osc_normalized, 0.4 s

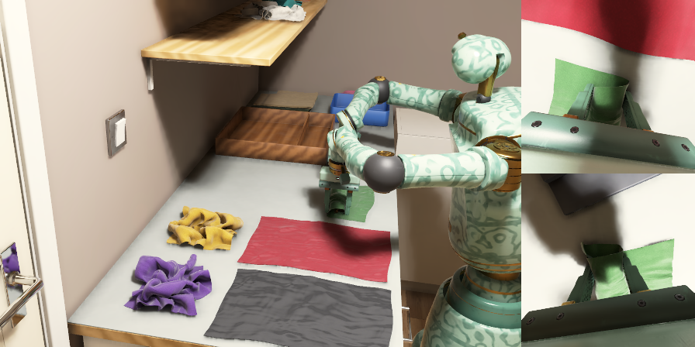R 488 -90 15, 0 0 -100, -100 5 0, 45. L 497 110 16, -1 0 -100, 100 -5 -1, 47. Base. Camera 466 1579 740, 16 -91 -39, -98 -19 3

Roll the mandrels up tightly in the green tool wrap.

[0.011, 0.002, 0.002, -0.003, 0.026, 0.001, 0.24, 0.013, -0.003, -0.001, 0.005, 0.027, 0.001, 0.22, 0.000, 0.000, 0.000]
